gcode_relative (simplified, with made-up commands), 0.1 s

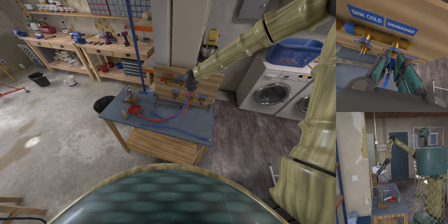R 816 -172 1117, 64 -19 -75, -28 -96 0, 19. Head 0 49. Camera 128 0 1622, 66 0 -75, 0 -100 0

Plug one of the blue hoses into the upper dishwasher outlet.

G91 G1 X2.2 Y-0.9 Z-0.2 A0.0 B0.0 C0.0 S0.0
